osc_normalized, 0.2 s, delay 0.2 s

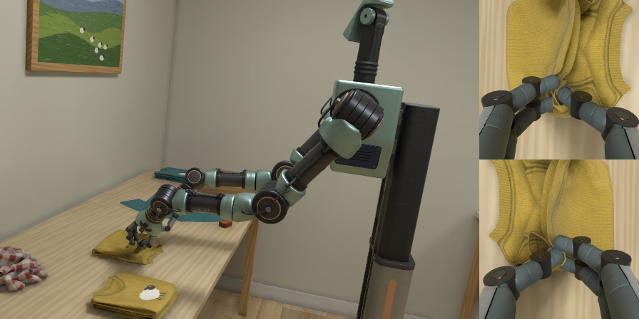R 673 -55 66, 49 38 -79, 84 2 54, 0, tips 0 -3 142, 12 2 144, -12 5 145. L 676 69 68, 48 -39 -79, -84 3 -54, 0, tips 0 7 143, 12 -8 145, -12 -8 145. Base. Camera 159 1360 646, 16 -97 -19, -97 -19 12

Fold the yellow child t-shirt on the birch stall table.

[-0.062, 0.004, -0.069, 0.016, -0.028, 0.010, 1.00, 0.000, 0.000, 0.000, 0.000, 0.000, 0.000, 0.000, 0.000, 0.000, -0.058, -0.001, -0.065, -0.015, -0.027, -0.011, 1.00, 0.000, 0.000, 0.000, 0.000, 0.000, 0.000, 0.000, 0.000, 0.000, 0.000, 0.000, 0.000]
